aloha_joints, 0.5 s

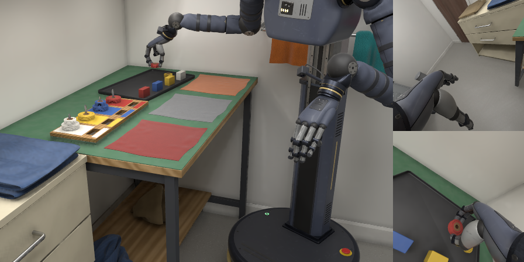R joints -48 27 66 99 35 -60 31, 103 -726 92, 0 -1 -100, 28 -96 1, 32, tips 15 23 124, 24 70 125, 7 70 125, -10 42 57, -22 41 52. L joints -3 29 -2 124 21 -81 17, 454 287 114, 0 0 -100, -100 0 0, 96, tips 15 12 123, 21 -106 124, 4 -106 125, -13 -107 122, -28 -104 102. Torso joints 776. Base. Camera 1400 845 596, -65 -66 -38, -71 70 0
[-0.050, 0.510, -0.027, 2.169, 0.370, -1.410, 0.303, 1.00, 0.015, 0.012, 0.123, 0.021, -0.106, 0.124, 0.004, -0.106, 0.125, -0.013, -0.107, 0.122, -0.028, -0.104, 0.102, -0.844, 0.467, 1.148, 1.728, 0.620, -1.052, 0.539, 0.34, 0.015, 0.023, 0.124, 0.024, 0.070, 0.125, 0.007, 0.070, 0.125, -0.010, 0.042, 0.057, -0.022, 0.041, 0.052, 0.776, 0.000, 0.000, 0.000]

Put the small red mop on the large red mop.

[-0.049, 0.511, -0.026, 2.171, 0.372, -1.413, 0.303, 1.00, 0.015, 0.012, 0.123, 0.021, -0.106, 0.124, 0.004, -0.106, 0.125, -0.013, -0.107, 0.122, -0.028, -0.104, 0.102, -0.803, 0.577, 1.066, 1.889, 0.593, -1.205, 0.637, 0.18, 0.017, 0.043, 0.119, 0.023, 0.060, 0.123, 0.006, 0.059, 0.122, -0.011, 0.042, 0.057, -0.021, 0.041, 0.051, 0.775, 0.000, 0.000, 0.000]
